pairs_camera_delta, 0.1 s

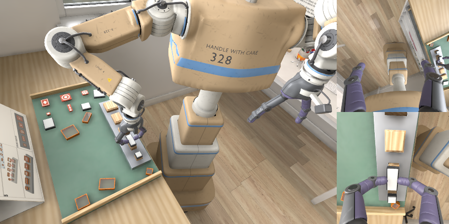R -152 120 830, -15 66 74, 84 -30 44, 19, tips 0 -19 129, 0 17 130. L 301 19 562, -15 66 74, -98 -3 -17, 126, tips 0 75 146, 0 -74 147. Base. Camera 767, 15 -66 -74

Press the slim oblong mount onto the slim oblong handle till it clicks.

R: position x=+0 y=+0 z=+0 rotation rx=+0.0 ry=+0.1 rz=+0.1 grip=-15 thumb thumb_x=+0 thumb_y=+15 thumb_z=-9 index index_x=+0 index_y=-23 index_z=-15 | L: position x=+0 y=+0 z=+0 | base forward=+0 left=+0 turn_left=+0.0
